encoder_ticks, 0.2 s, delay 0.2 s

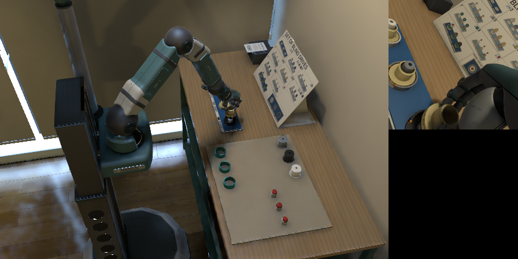R joints -28 45 110 -12 0, 548 282 99, 0 0 -100, 88 47 0, 25, tips 15 25 124, 25 64 126, 6 66 125. Torso joints 677. Base. Camera 120 -1072 1434, 13 68 -72, 98 -20 -1
1724,2562,3299,1910,2050,25,15,25,124,25,64,126,6,66,125,677,0,0,2048

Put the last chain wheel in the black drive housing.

1725,2607,3285,1879,2049,11,17,38,121,23,57,124,6,61,123,677,0,0,2048
